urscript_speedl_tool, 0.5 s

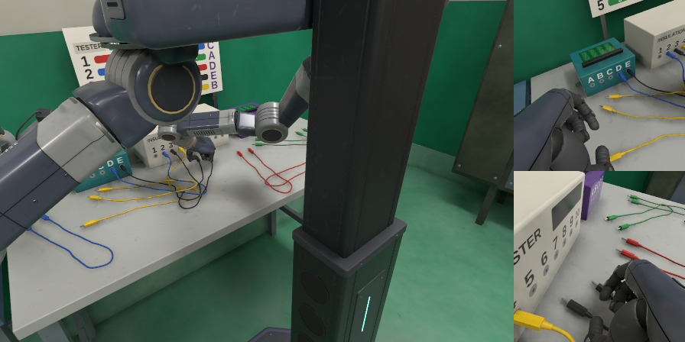R -222 512 994, -22 91 35, 85 0 53, 12, tips 18 28 106, 18 66 108, 7 44 74, -10 40 67, -22 39 60. L -468 379 635, 34 91 23, 55 0 -84, 12, tips 17 -28 106, 17 -66 108, 6 -43 74, -10 -40 66, -21 -39 60. Base. Camera 532, -2 50 87, 100 3 0

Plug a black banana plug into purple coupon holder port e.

speedl(in_tool([0.015, 0.002, 0.059, 0.01, -0.02, 0.00]), a=5) # right
rq_move(224) # right
set_thumb([0.000, 0.000, 0.000]) # right
set_index([0.000, 0.000, 0.000]) # right
set_middle([0.000, 0.000, 0.000]) # right
set_ring([0.000, 0.000, 0.000]) # right
set_little([0.000, 0.000, 0.000]) # right
speedl(in_tool([0.000, 0.000, 0.000, 0.00, 0.00, 0.00]), a=5) # left
rq_move(225) # left
set_thumb([0.000, 0.000, 0.000]) # left
set_index([0.000, 0.000, 0.000]) # left
set_middle([0.000, 0.000, 0.000]) # left
set_ring([0.000, 0.000, 0.000]) # left
set_little([0.000, 0.000, 0.000]) # left
set_base([0.000, 0.000, 0.000])
